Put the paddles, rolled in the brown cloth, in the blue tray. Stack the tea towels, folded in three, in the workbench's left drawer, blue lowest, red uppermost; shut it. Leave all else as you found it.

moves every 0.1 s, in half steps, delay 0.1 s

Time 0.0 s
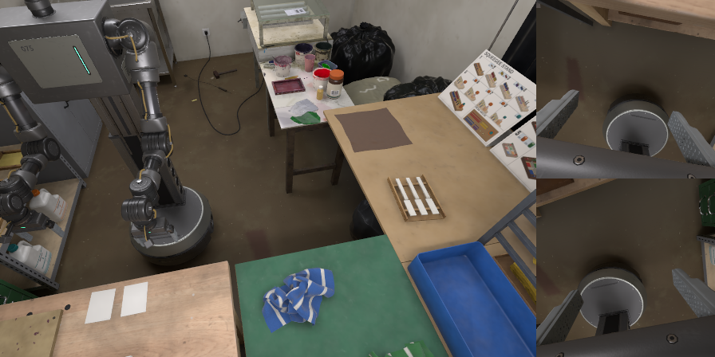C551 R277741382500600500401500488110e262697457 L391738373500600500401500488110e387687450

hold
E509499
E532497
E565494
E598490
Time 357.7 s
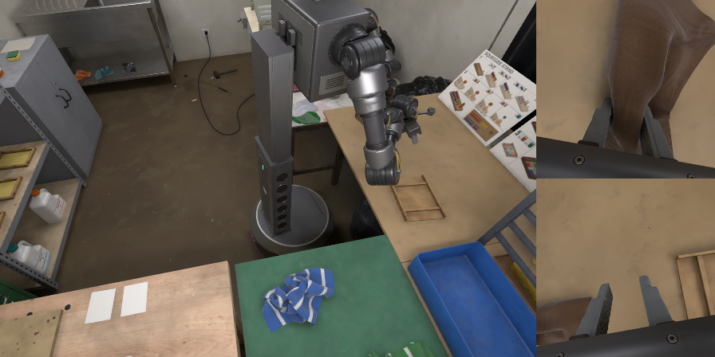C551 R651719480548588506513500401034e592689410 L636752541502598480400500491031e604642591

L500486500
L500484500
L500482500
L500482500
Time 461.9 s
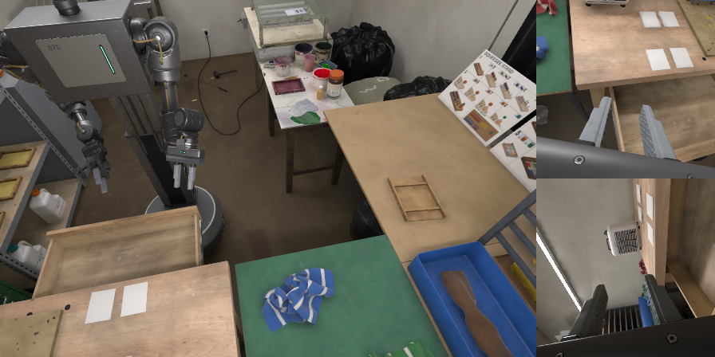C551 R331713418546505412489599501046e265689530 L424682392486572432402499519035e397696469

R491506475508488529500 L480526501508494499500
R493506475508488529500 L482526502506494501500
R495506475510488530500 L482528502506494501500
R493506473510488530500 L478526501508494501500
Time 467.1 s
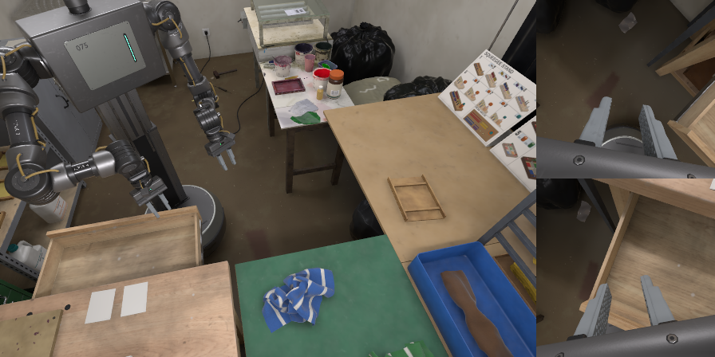C551 R402721398529592474433500426037e342648372 L456721456528592473433499426035e419699540

B500500584
B500500582
R498498501 B500500581
L500498500 B500500579
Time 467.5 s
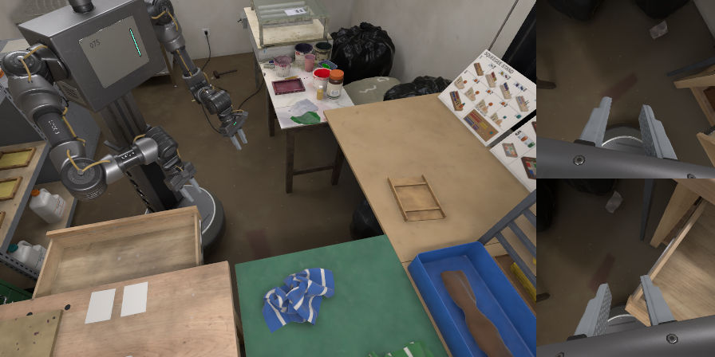C551 R425721414534592481451500413037e368648375 L465721483533592480450499413035e412699554

B500500574
B500500572
B500500567
B500500561
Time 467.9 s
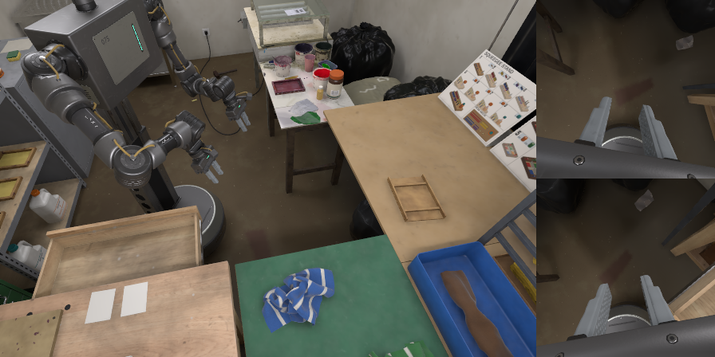C551 R444721436537592489471500404037e398648386 L468721513537592488471499404035e400699570

B500500555
L500500498 B500500551
R500500498 L500500498 B500500543
B500500538
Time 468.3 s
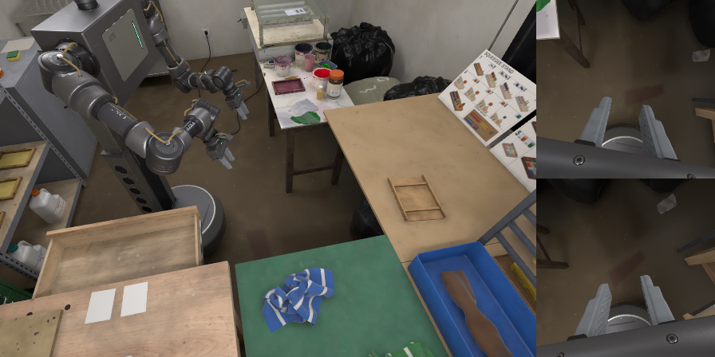C551 R455721455538592495487500401037e418648398 L465721534538592494487499401035e388699580

R498500498 B500500529
R498500498 B500500522
L500500498 B500500515
R500500496 L500500496500502500500 B500500508
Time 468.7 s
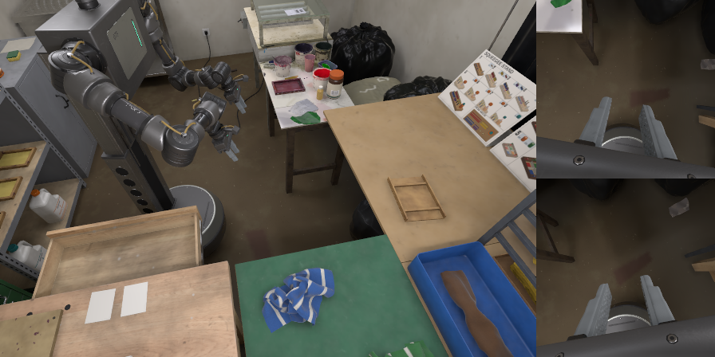C551 R459721465539592498496500400037e429648407 L463721545539592498496499400035e381699585

B503500502
B509500500
B518500499
R504502502 B528500499
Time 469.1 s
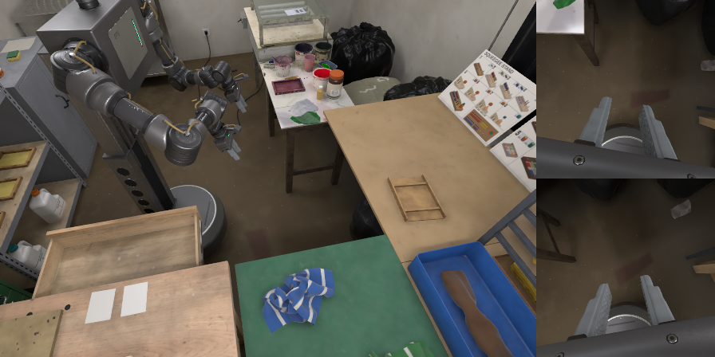C551 R461720465539592499497500400037e431648407 L464720545539592498496499400035e382699584

B537500500
B545500500
B551500500
B556500499
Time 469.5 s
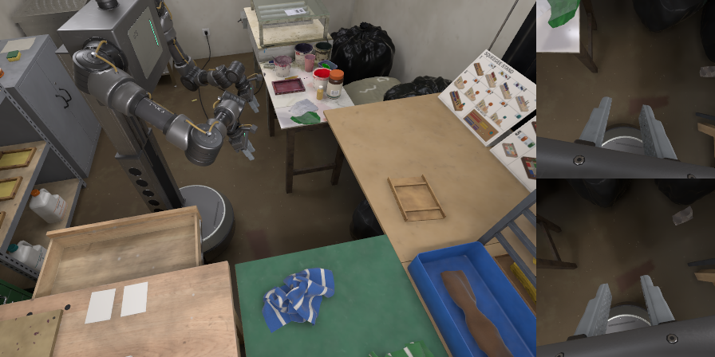C551 R479721464539592499497500400037e447648406 L482721544539592498495499400035e397699584

B561500499
B566500500
B568500500
R504502500 B569500500
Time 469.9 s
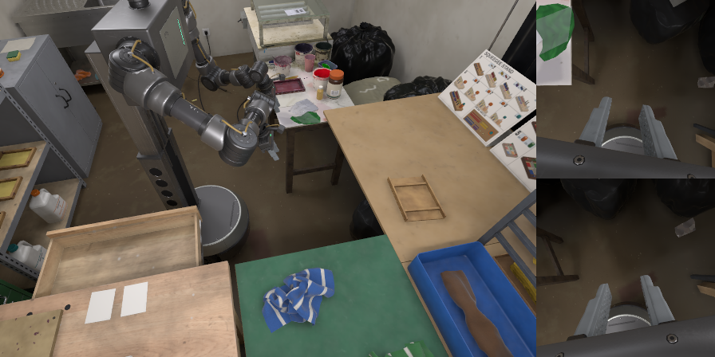C551 R510721463539592499496500400037e480648404 L513721542539592498495499400035e431699582

B569500500
B568500500
B563500500
B561500500
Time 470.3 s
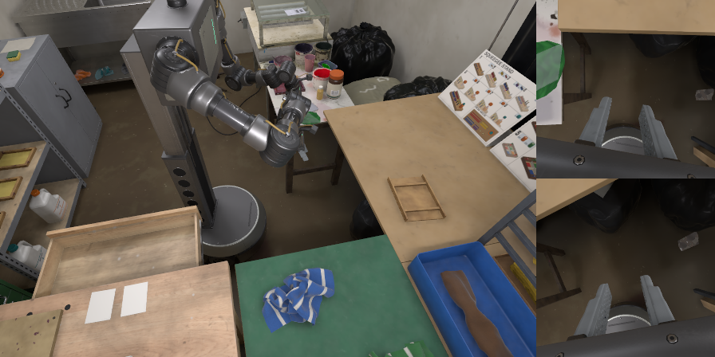C551 R540721461539592499496500400037e510648403 L543721541539592498495499400035e461699581

B556500500
B549500499
B542500499
B534500500
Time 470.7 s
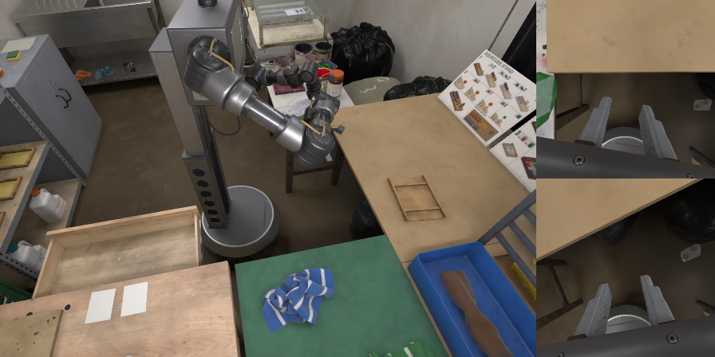C551 R560721460538592499496500400037e527648402 L563721540538592498495499400035e478699580

B525500500
B516500500
B508500500
B502500497
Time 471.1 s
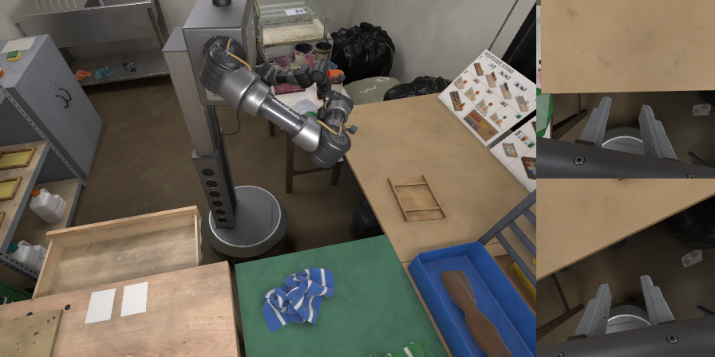C551 R569721460539592499496500400037e539648401 L573721539538592498495499400035e490699579

B502500490
B506500481
B509500473
L506502498 B511500466
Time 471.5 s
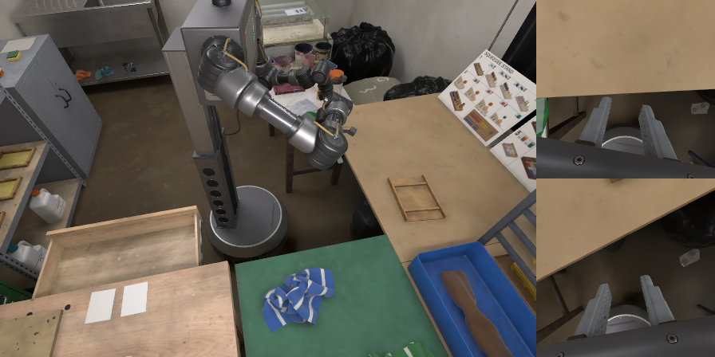C551 R568720455539592497493500400037e538648399 L575720535539592496491499400035e494699578

R502502496500502500500 B513499459
B516499452
L498498498 B518499445
B520499441
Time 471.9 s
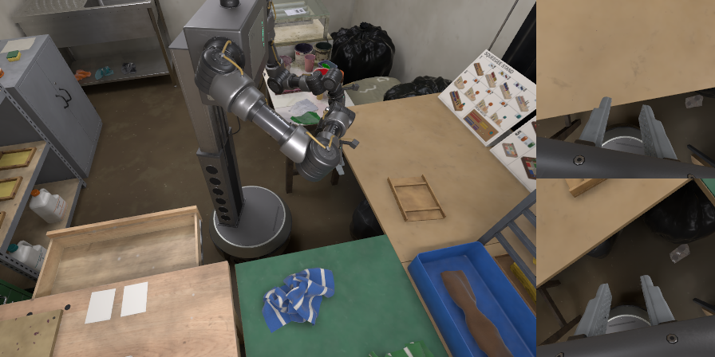C551 R567721438538592491478500402037e530648388 L585721516538592491478499402035e508699571

B522499436
L501500498 B523498430
B524498426
R497500497 B526498424
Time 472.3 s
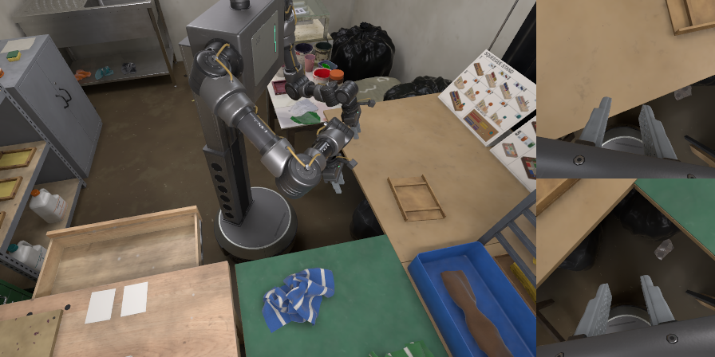C551 R561721414535592484459500409037e514648373 L594721487535592483459499409035e529699556

B527498421
L499500498 B527498419
B527498419
B527498418
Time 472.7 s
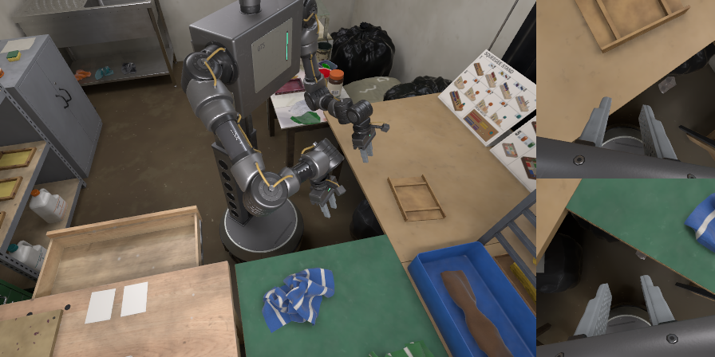C551 R545721384530592475436500423037e486648356 L596721445529592474435499424035e556699526

B527498419
B527498418
B526498421
B525498424
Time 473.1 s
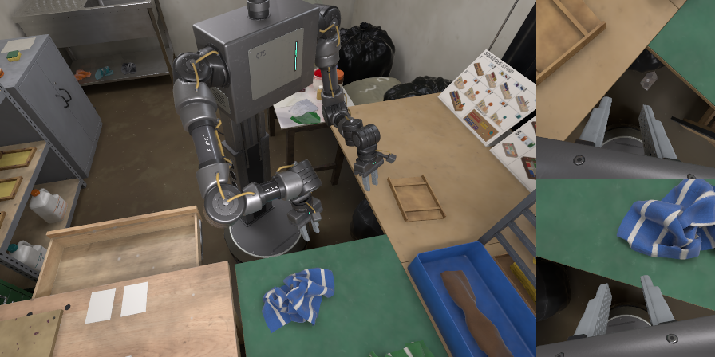C551 R524721362523592468419500441037e460648349 L589721408522592468419499442035e569699497

B524498428
B523498432
B521498437
B519498444
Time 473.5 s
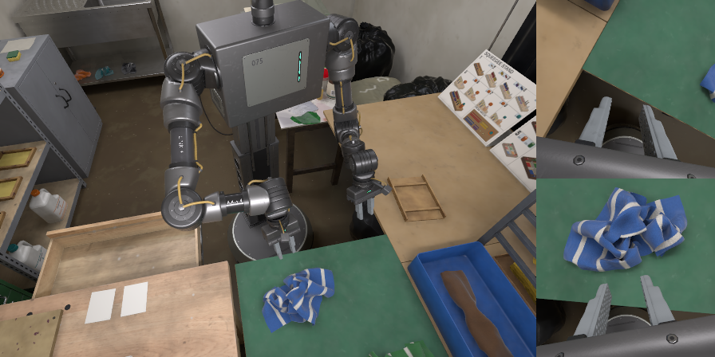C551 R505721349516592465409500458037e442648348 L577721382516592465409499458035e574699477

R502498501 L501500503 B517499450
B515499455
B513499462
B511499468
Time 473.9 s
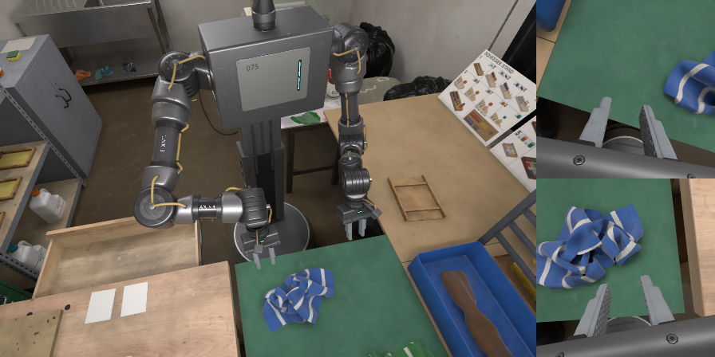C551 R487721341511592462404500473037e422648350 L563721362510592463404499473035e576699452

B507499477
B504499485
R503498503 L503498505 B502499492
hold
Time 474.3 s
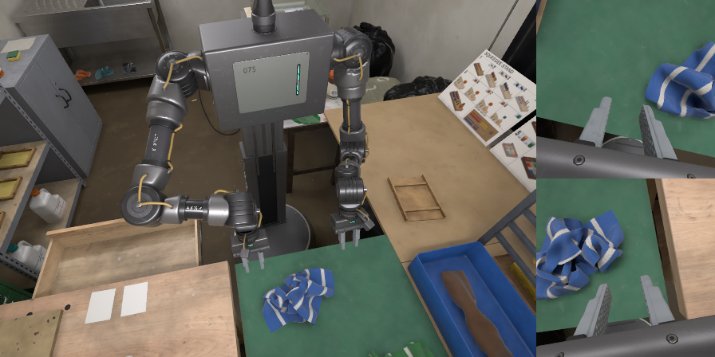C551 R481721339509592462403500478037e417648352 L559721356508592462402499478035e575699446

hold
R500500500
hold
hold
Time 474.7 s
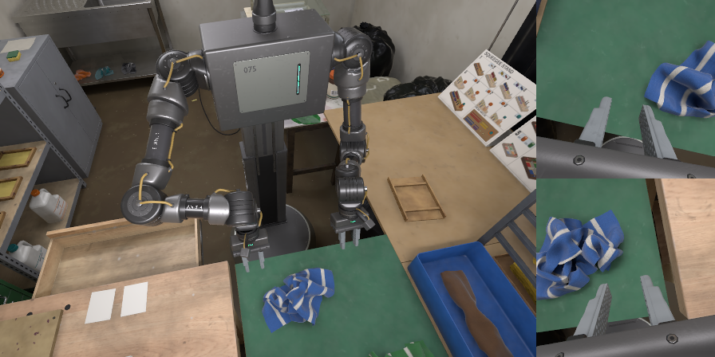C551 R481721339509592462403500478037e417648352 L559721357508592462402499478035e575699446

hold
hold
B500500500
R504500501
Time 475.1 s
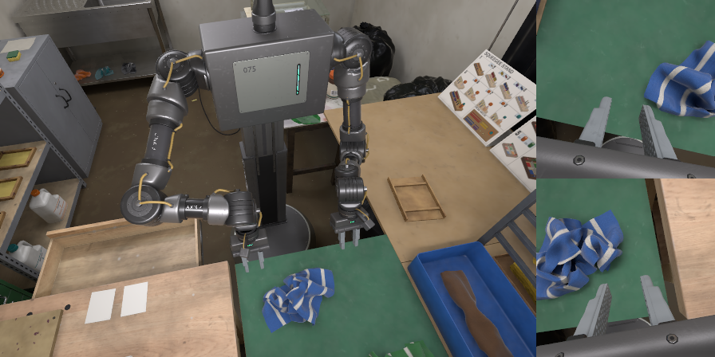C551 R481721339509592462402500478037e417648352 L559721357508592462402499478035e575699446

R512502503500498498500
R527502508499494494500
R544502512498490489500
R560500515495486485500e500532516
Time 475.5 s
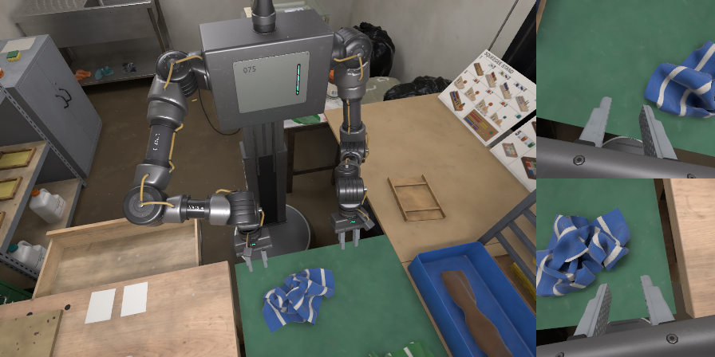C551 R485721340513592462403503475037e418649352 L559721356508592462402499478035e575699446

R572498518494484482500e501542523
R580494518492484480500e503546525
R584488517489484477500e503550531
R583480512486486479500e502554535
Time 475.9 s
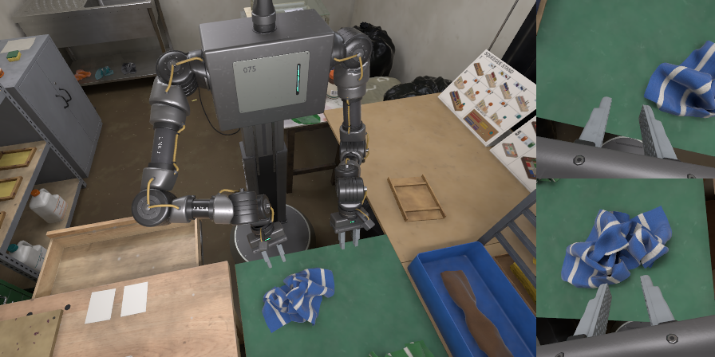C551 R501720343529587460408514464037e420657356 L559721357508592462402499478035e575699446

R579474505484490480500e505558544
R566470498484496482500e503560550
R551470493483502486500e502562554
R532472485481506492500e501562558
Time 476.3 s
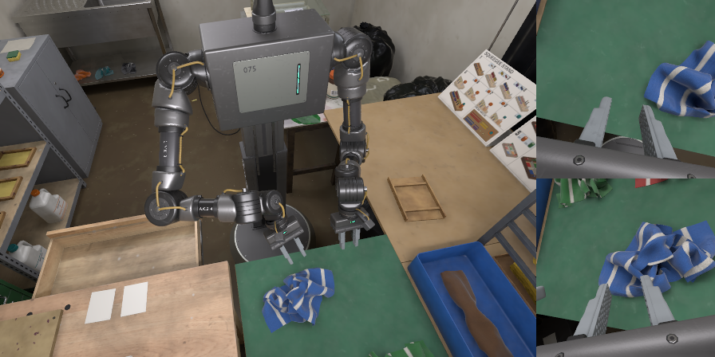C551 R517715344542577453413521457037e422669365 L559721357508592462402499478035e575698446

R511478480484510497500e500558564
R491488477491514504500e500556564
R470500479496518509500e500546564
R454512484501518513500e496542563
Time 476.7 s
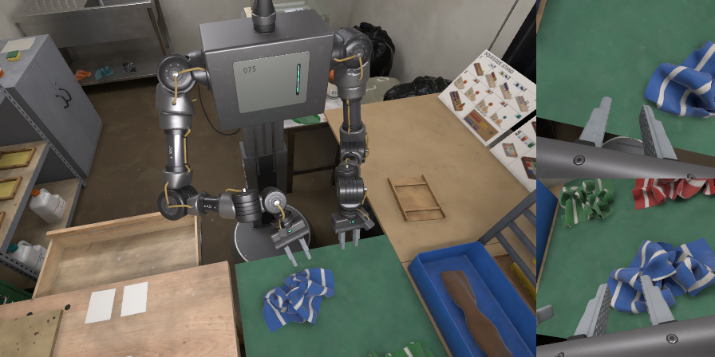C551 R517712339536574443408516464037e423685383 L559721357508592462402499478035e575699446

R441524491507516516500e497536561
R433532499512516519500e497532559
R430538509516514520500
R432544520519512516500
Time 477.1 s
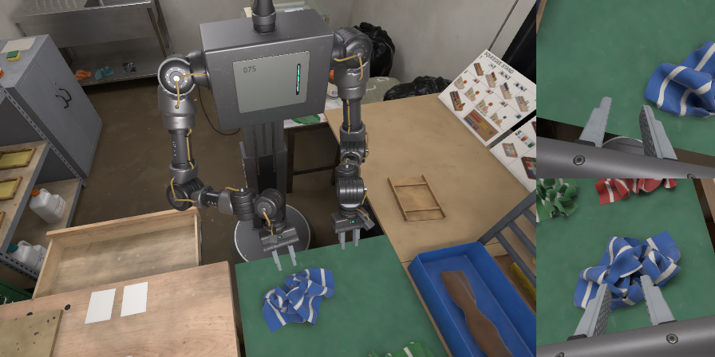C551 R503719339519583447403507475037e424693398 L559721357508592462402499478035e575699446

R435542524521510515500e493518548
R440540530522506513500e495516542
R450536532518504510500
R461530528517504508500
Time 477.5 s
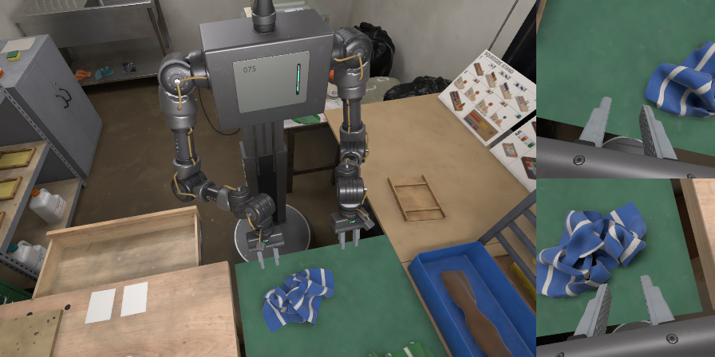C551 R491728345509591460402502480037e423697409 L559721357508592462402499478035e575699446

R470522522513502505500e500506520
R482514516509502504500e496502509
R490506506
hold
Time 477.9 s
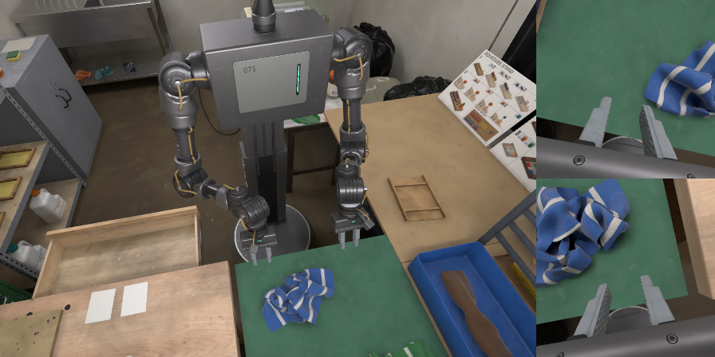C551 R486731349507594466402500482037e423698412 L559721357508592462402499478035e575699446

hold
hold
L491518494504500501500
L481538485506502501500
L478546481508502502500
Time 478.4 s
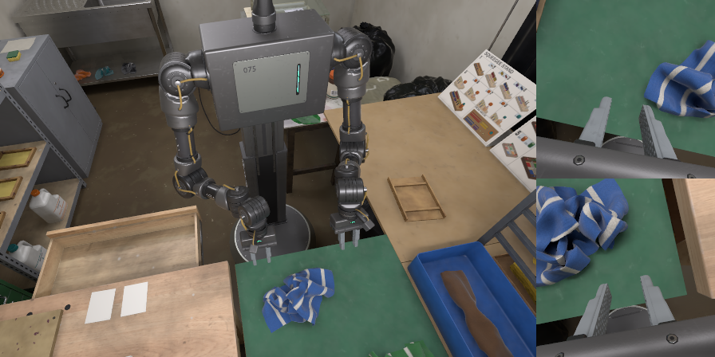C551 R486731349506594466402500482037e423698412 L558722356508593463402499478035e574699446

L478544481508502502500
L477542483508502500500
L477544483508502500500
L480544481506502501500
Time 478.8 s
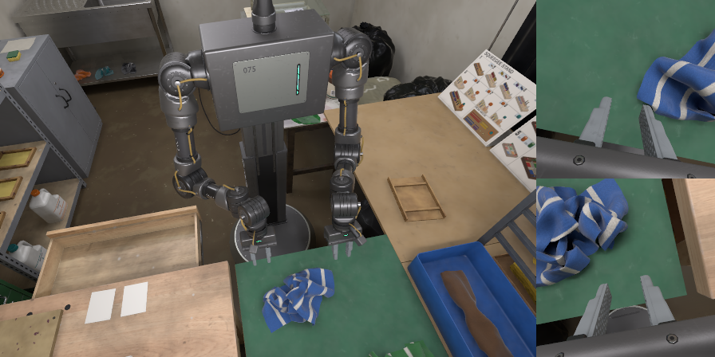C551 R486731348506594466402500482037e423698412 L553732352506595469402500480035e569699442

L480544481506502501500
L477542483508502502500
L477538483508502502500
L488524491
